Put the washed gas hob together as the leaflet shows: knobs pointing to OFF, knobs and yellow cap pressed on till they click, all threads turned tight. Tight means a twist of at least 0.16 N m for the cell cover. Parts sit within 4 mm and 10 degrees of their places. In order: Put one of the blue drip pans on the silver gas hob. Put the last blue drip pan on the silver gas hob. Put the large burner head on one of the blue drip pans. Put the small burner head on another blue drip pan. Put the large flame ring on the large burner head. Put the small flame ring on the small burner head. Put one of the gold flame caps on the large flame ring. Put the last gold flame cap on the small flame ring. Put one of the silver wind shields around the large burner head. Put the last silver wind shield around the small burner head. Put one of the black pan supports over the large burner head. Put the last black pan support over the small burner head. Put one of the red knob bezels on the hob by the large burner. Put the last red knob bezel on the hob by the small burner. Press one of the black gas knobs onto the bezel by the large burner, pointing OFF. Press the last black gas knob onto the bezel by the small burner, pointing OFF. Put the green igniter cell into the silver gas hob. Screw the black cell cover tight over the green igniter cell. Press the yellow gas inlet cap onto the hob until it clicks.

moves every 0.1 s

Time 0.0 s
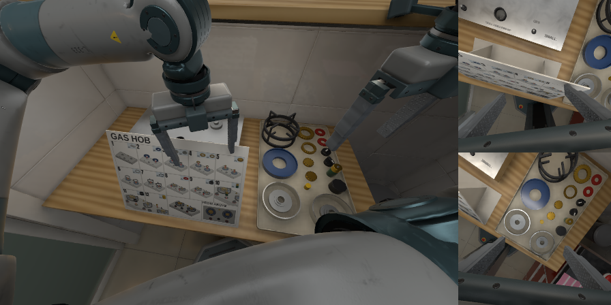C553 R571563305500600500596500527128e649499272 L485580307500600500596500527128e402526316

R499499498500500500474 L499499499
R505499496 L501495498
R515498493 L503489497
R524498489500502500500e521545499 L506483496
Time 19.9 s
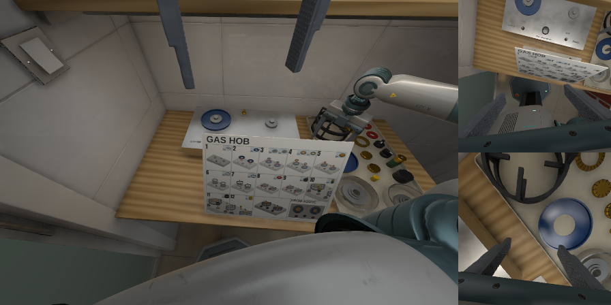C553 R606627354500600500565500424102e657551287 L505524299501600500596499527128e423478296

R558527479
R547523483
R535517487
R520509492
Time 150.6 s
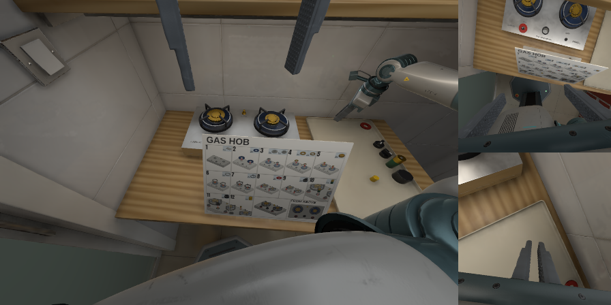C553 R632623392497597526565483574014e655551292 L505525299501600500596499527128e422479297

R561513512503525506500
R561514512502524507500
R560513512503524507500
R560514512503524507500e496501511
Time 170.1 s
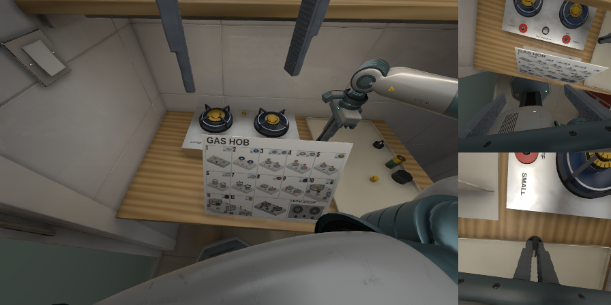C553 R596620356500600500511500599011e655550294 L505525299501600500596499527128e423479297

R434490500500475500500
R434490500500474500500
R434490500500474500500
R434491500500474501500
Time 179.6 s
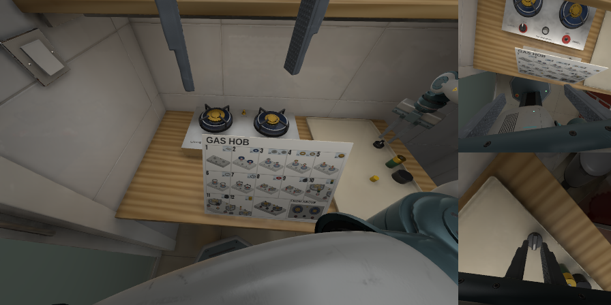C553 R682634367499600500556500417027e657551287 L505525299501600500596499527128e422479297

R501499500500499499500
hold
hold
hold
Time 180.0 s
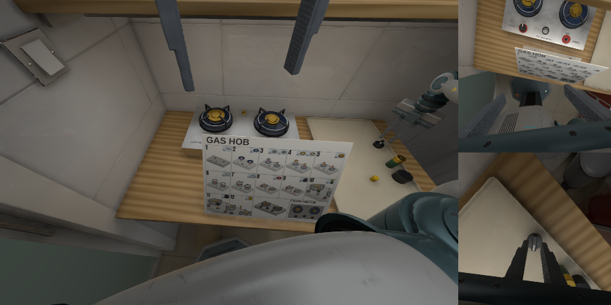C553 R682634368500600500556500417027e657551287 L505525299501600500596499527128e422479297

R499508499
R498517499
R498520498
R498516499
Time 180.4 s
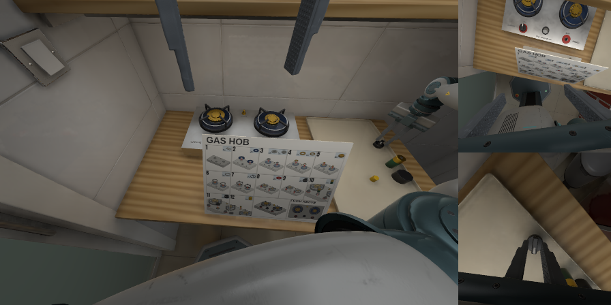C553 R682639368500600499556499417027e657552288 L505525299501600500596499527128e422479297

R499509499
R499504499
hold
R500500498
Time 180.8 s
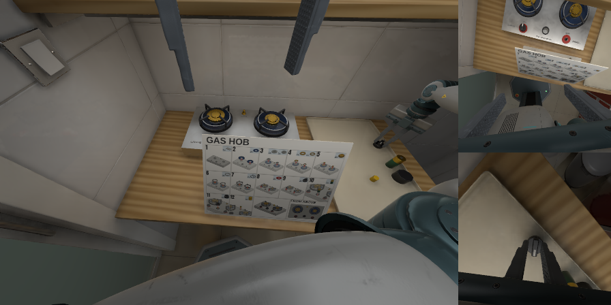C553 R682641368500600500556500417027e657552289 L505525299501600500596499527128e422479297

hold
R500499499500500500473
hold
hold
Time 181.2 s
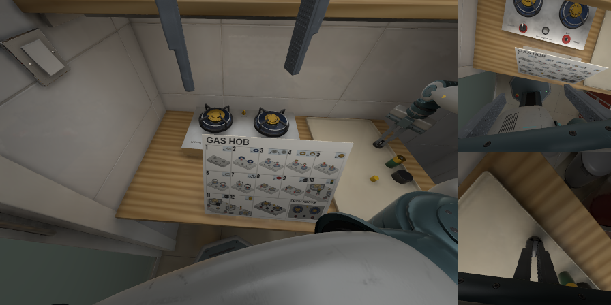C553 R682641368500600499556500417011e657553289 L505525299501600500596499527128e422479297

hold
R499498498
hold
hold
hold
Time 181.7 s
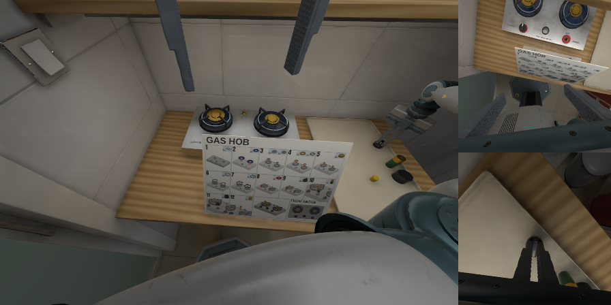C553 R682641368500600499556500417011e657552289 L505525299501600500596499527128e422479297

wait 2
R499493499
R498486499
R488475498500505500500
R477469496500511500500
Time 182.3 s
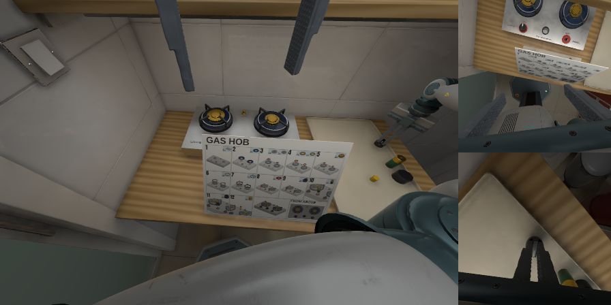C553 R681638368500600500556500417011e657552288 L505525299501600500596499527128e422479297

R463470494500517500500
R455476493500522500500
R450484493500524500500
R448488493500525500500
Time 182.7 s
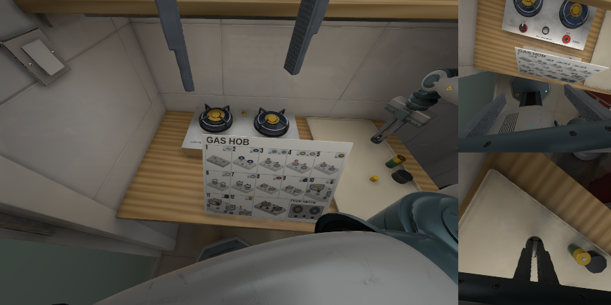C553 R669630366501600500536500407011e659550282 L505525299501600500596499527128e422479297

R447491492500525501500
R447491492500525501500
R447492492500525501500
R447492492500526501500
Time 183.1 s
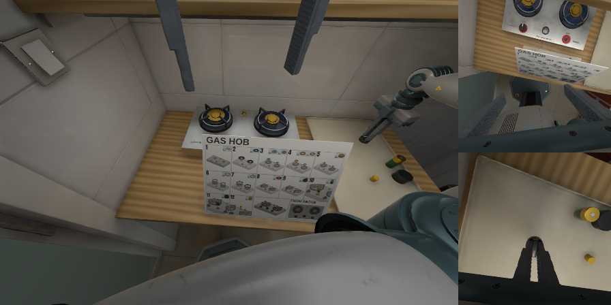C553 R652627364501600500509500400011e660550280 L505525299501600500596499527128e422479297

R447492492500526501500
R447492492500526501500
R447492492500525501500
R448491493500525501500
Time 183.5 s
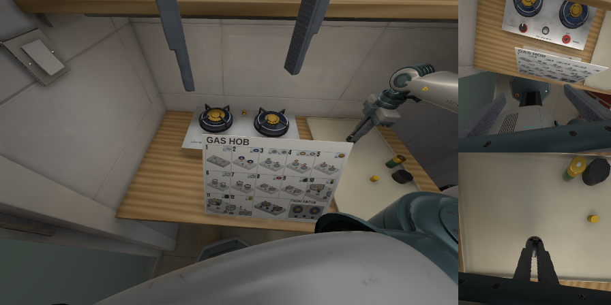C553 R635625362501600500480500402011e659549281 L505525299501600500596499527128e422479297

R448491493500525501500
R447492493500525500500
R447492492500525500500
R447492492500526500500
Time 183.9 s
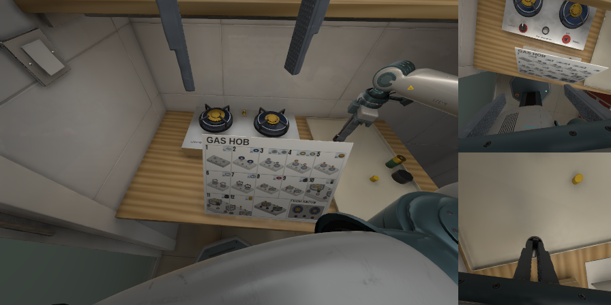C553 R618623360501600500454500411011e658550285 L505525299501600500596499527128e422479297

R447492492500526501500
R448492492500526501500
R447492493500525501500
R447492493500525501500e487500529 Le500501501
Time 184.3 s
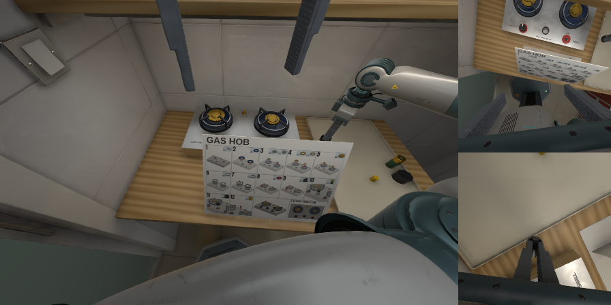C553 R601621358500600500430500428011e655551292 L505525299501600500596499527128e423479297

R447492492499525501500e485499532
R448492492500526500500e483498533
R448492492500526500500e482499534
R448493492500526500500
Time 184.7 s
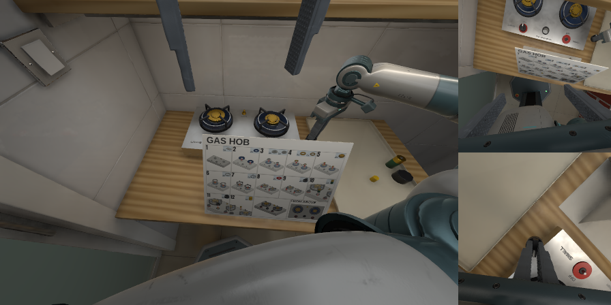C553 R585619356500600500413500451011e650551303 L505525299501600500596499527128e423479297

R448493492500525501500
R447494493500525501500
R447496492500525500500
R447498492500525500500
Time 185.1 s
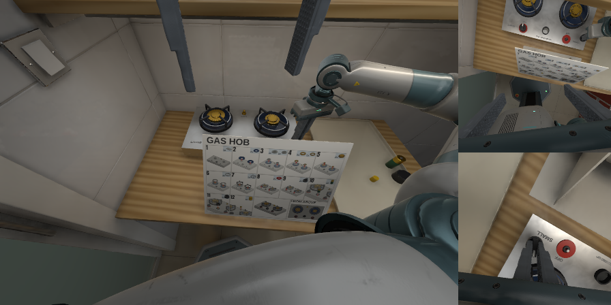C553 R568617354500600500403500477011e643551315 L506525299501600500596499527128e423479297

R449501492500525500500e469500538
R452503493500523501500
R461503494500519501500
R471503495500514501500
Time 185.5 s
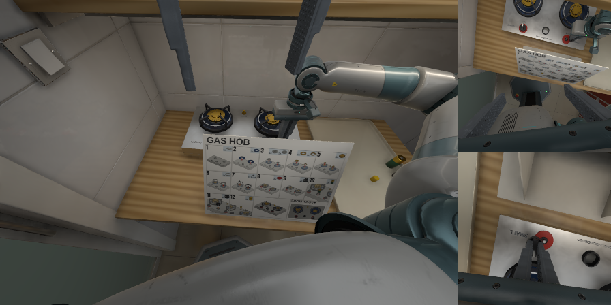C553 R553618352500600500400500503011e633551326 L506525299501600500596499527128e423478296

R483502496
R491501498500504500500
hold
hold
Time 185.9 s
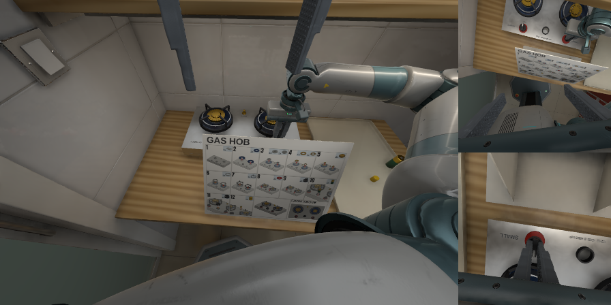C553 R548619351500600500401500510011e630552329 L506525299501600500596499527128e423478296

hold
R499502498
R498505498500501500500
R498507498
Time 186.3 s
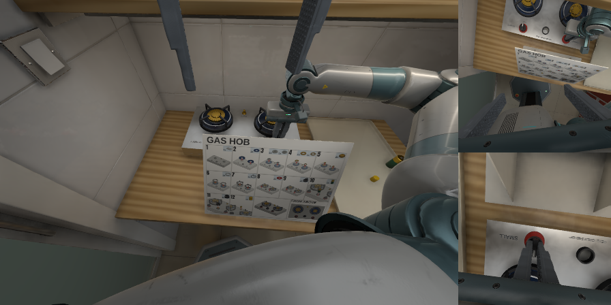C553 R548620351500600500401500511011e630552329 L506525299501600500596499527128e423478296

R499508499
R499509499
R500509498
R500511499
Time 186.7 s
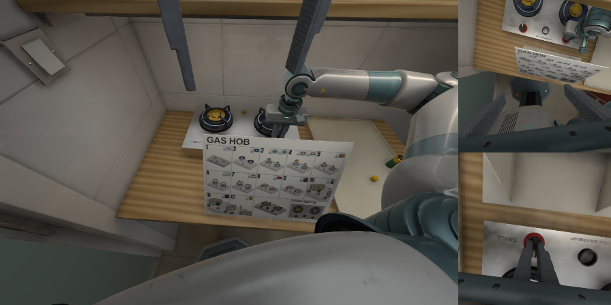C553 R548623351500600500401500511011e630553329 L506525299501600500596499527128e423479297

R500511499
R499510499
R499513499
hold
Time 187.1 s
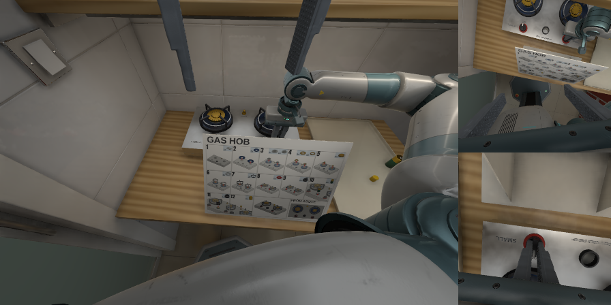C553 R548624352500600500401500511011e630554330 L506525299501600500596499527128e423479297

hold
R500507500
R500502500
R500499500
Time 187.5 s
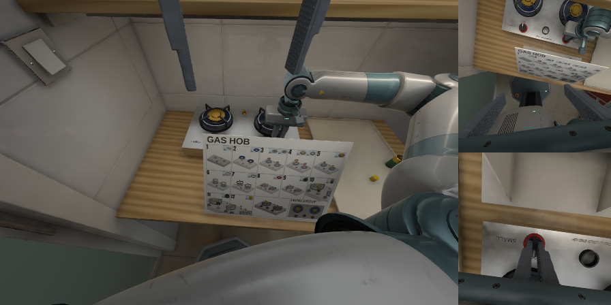C553 R548624352500600500401500511011e630554330 L506525299501600500596499527128e423479297

R499496500
hold
hold
R499496500
hold
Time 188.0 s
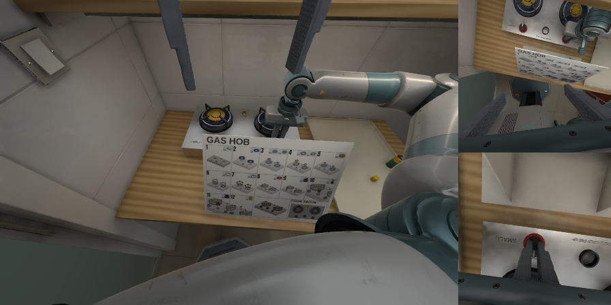C553 R548623351500600500401500511011e630554329 L506525299501600500596499527128e423478296

hold
R499496500500500500512
hold
hold
hold
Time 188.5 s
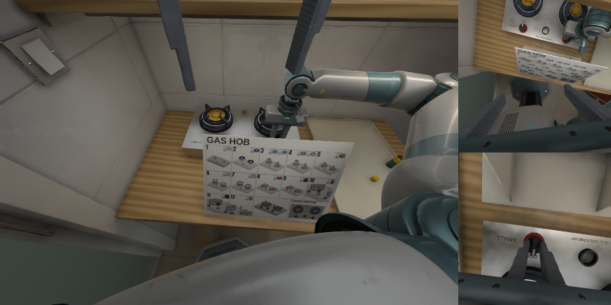C553 R548623351500600500401500511023e630554329 L506525299501600500596499527128e423478296

R500495499
R500490499
R507481498
R519473496
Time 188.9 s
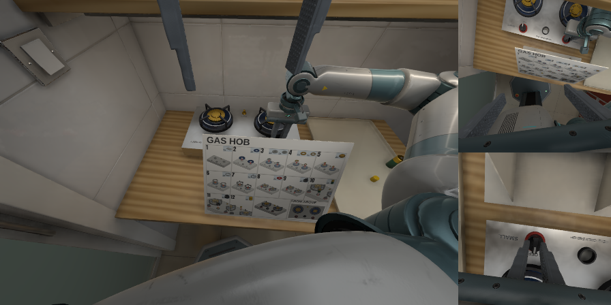C553 R549619351500600500401500511023e630553329 L506525299501600500596499527128e423478296

R537474495
R554483493
R566494493500500500526
R572501492
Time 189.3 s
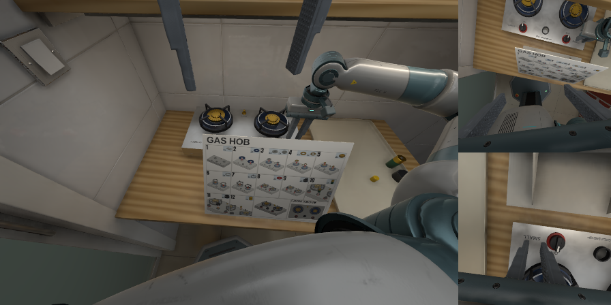C553 R566614350499600500401499511041e641551317 L506525299501600500596499527128e423478296

R574504492
R574505492
R574505491
R574505491
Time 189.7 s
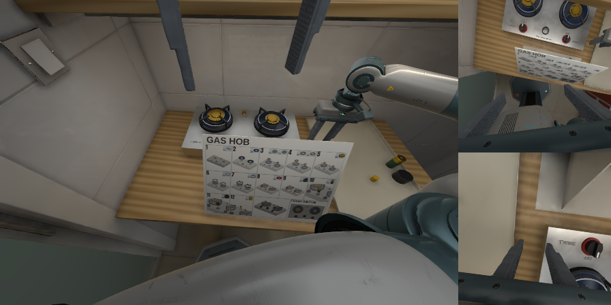C553 R590616348499600499401499511049e654550295 L506525299501600500596499527128e423479297

R575505491
R575505492
R575505492e514499448 Le501500501
R574505492
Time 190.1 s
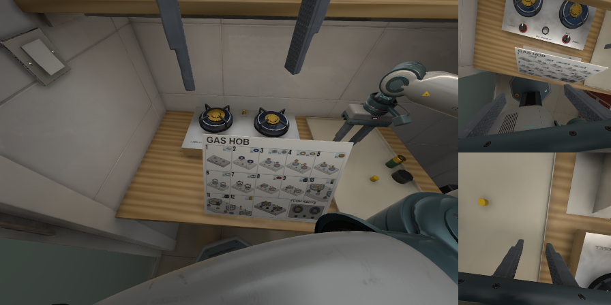C553 R614618345499600499401499511049e661549276 L505525299501600500596499527128e422479297

R574505492
R574505491
R574505491
R574505491e503499474
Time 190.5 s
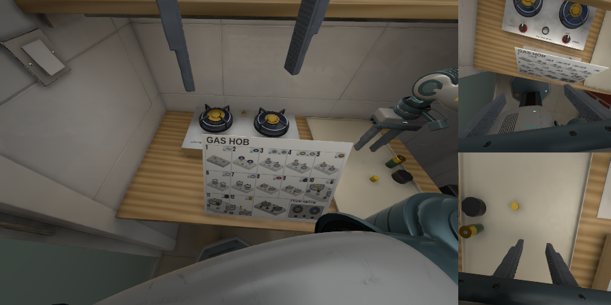C553 R638621343499600499401499511049e663549263 L505525299501600500596499527128e422479297

R574505492e502500479
R574505492e502503483
R573505492
R571506492
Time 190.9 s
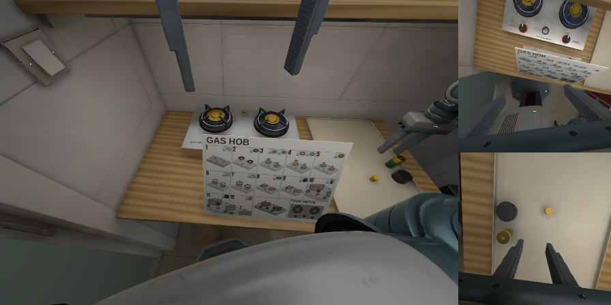C553 R662623341498600499401498511049e663549257 L505525299501600500596499527128e422479297

R562505493
R548503494
R531501496
R516500498
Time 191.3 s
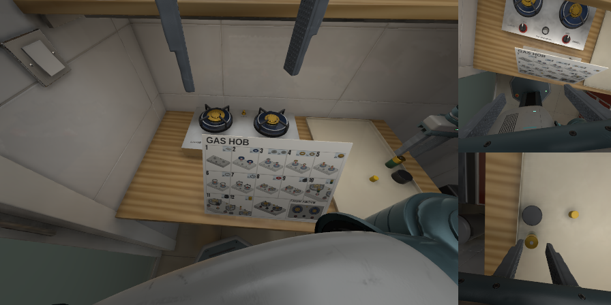C553 R677625339499600499401499511049e663549256 L505525299501600500596499527128e422479297

hold
hold
hold
hold
R499509499
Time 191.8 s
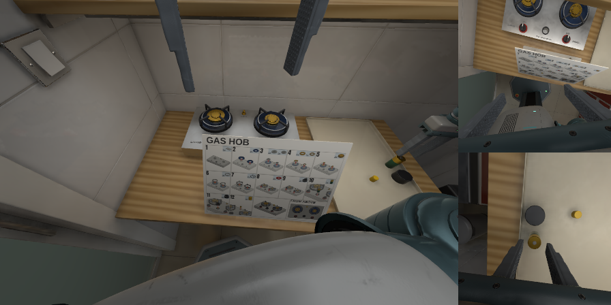C553 R679625339499600500401499511049e663548256 L505525299501600500596499527128e422479297

R499519499
R499522499
R499518499e500504504
R500511499
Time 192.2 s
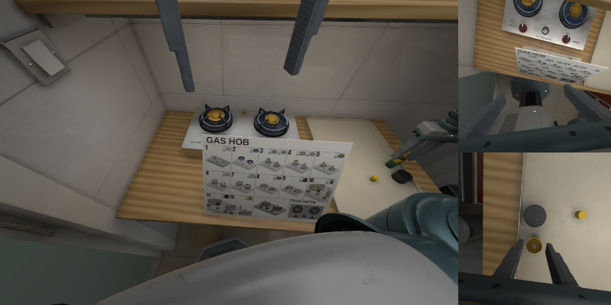C553 R678631339499600499401499511049e663548257 L505525299501600500596499527128e422479297

hold
hold
hold
R499499499500500499470
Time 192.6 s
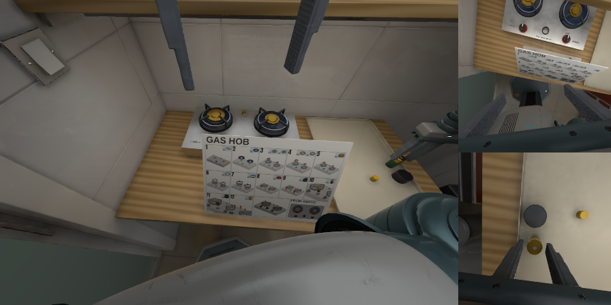C553 R679632339499600500401499511046e663549257 L505525299501600500596499527128e422479297

hold
hold
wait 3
R499493499
R497486499
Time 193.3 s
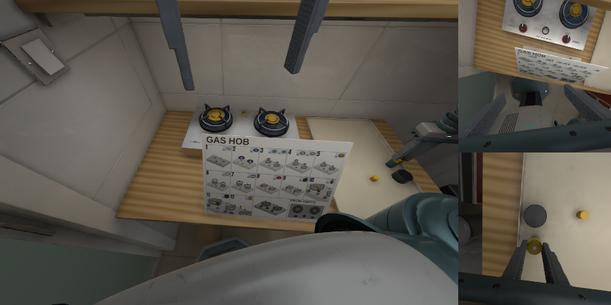C553 R679632340500600499401500511032e663549257 L505525299501600500596499527128e422479297

R486474500501498500500
R472466502501495500500
R454466504500492500500e500499500
R440472506500490500500e500501506
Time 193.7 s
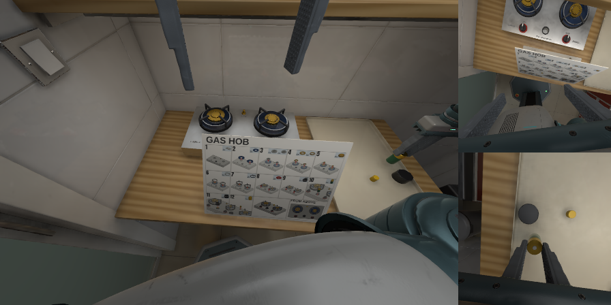C553 R671623340500600500400500507032e663548255 L505525299501600500596499527128e422479297

R431479508499488501500e499501512
R427483508500488501500e499501516
R426485508500488501500e498500522
R425485507500488501500e498502525
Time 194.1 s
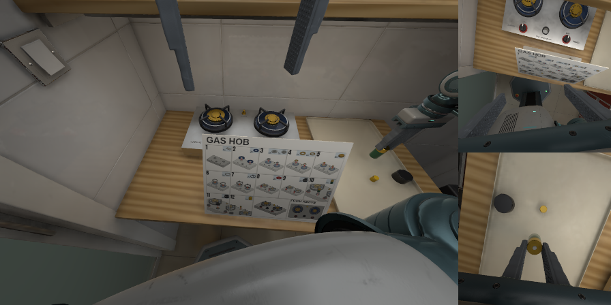C553 R649618343501600500400501494032e663548259 L505525299501600500596499527128e422479297

R425485508500487501500e496502532
R425485507499487501500
R425485508500487501500
R425485508500488501500
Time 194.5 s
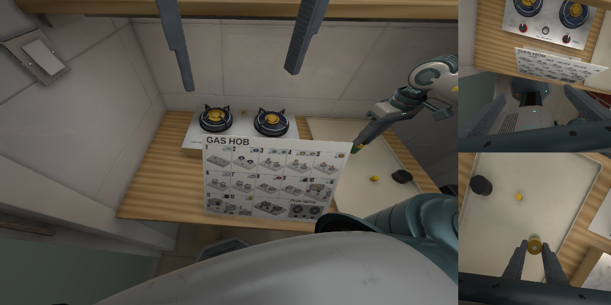C553 R626613346500600500402500480032e662549270 L505525299501600500596499527128e422479297

R425486508500488501500
R425486508500488501500
R425486507500487500500
R425485508500487500500
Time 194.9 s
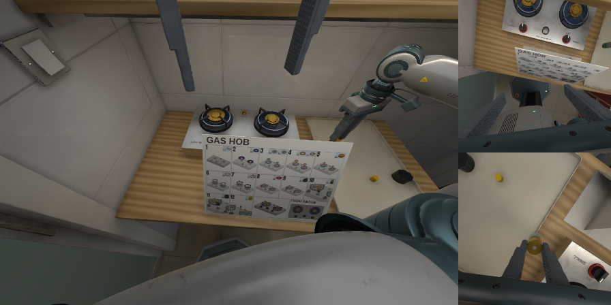C553 R602609349500600500406500467032e658549286 L505525299501600500596499527128e422479297

R425485507500487500500
R425485508500488501500e468497564 Le501501501
R425486507500488501500e462494564
R425486507500488501500
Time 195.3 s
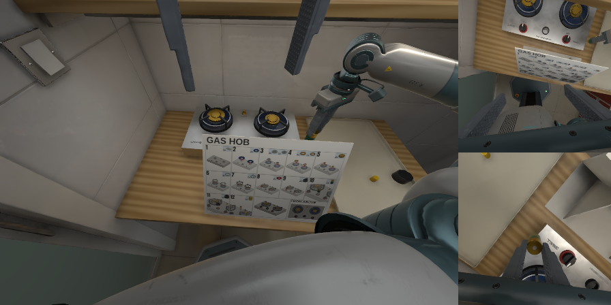C553 R578605352500600500411500454032e648548307 L505525299501600500596499527128e423478296

R425488507500487500500
R425490507500487500500
R425495508500487500500
R425499508500488501500e441497554
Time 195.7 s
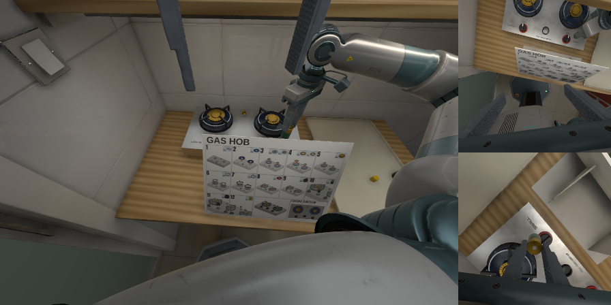C553 R554602355501600500419500441032e632547327 L506525299501600500596499527128e423478296

R425505508500488501500e439500550
R426511507500488501500e438502545
R429516507501488501500
R434520506501489501500
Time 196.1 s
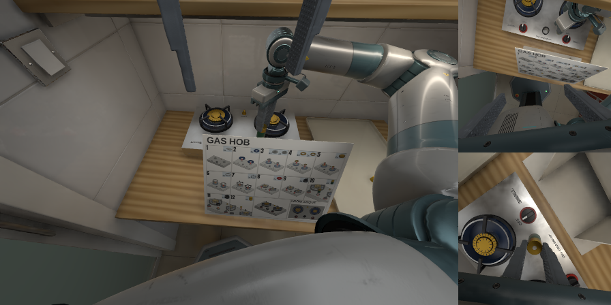C553 R530605358500600499428500431032e613547342 L506525299501600500596499527128e423478296

R447517504501491500500
R461513503501493500500
R477507501
hold
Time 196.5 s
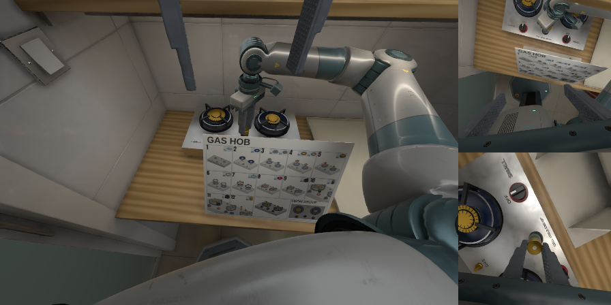C553 R516610359501600500434500425032e599549349 L506525298501600500596499527128e424478296

hold
R499499499500500501500
hold
hold
